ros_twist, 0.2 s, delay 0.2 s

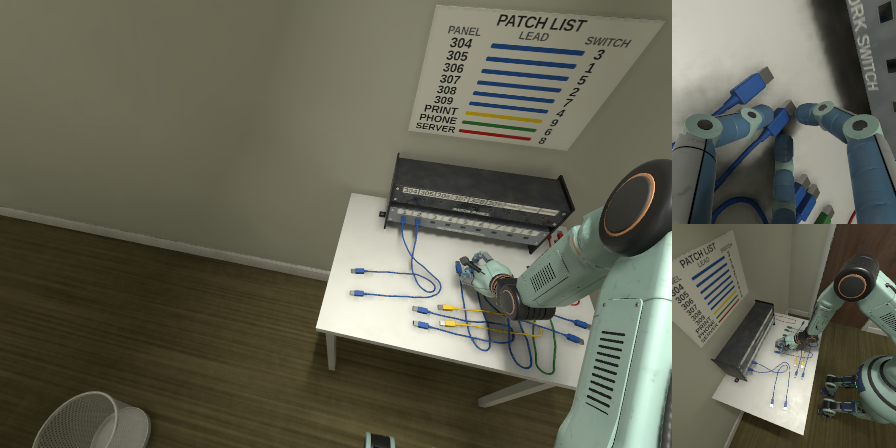R 543 -78 20, 71 9 -70, 46 -81 36, 24, tips 0 -19 146, 18 10 147, -18 10 146. Base. Camera 47 226 758, 61 13 -78, 21 -98 0

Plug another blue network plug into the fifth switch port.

twist: {linear: {x: 0.000, y: 0.000, z: 0.000}, angular: {x: 0.00, y: 0.00, z: 0.00}}
gripper: {position: 0.018}
thumb: {thumb_x: 0.000, thumb_y: 0.026, thumb_z: 0.000}
index: {index_x: -0.017, index_y: -0.008, index_z: 0.001}
middle: {middle_x: 0.015, middle_y: -0.010, middle_z: -0.001}
cmd_vel: {linear: {x: 0.000, y: 0.000}, angular: {z: 0.00}}
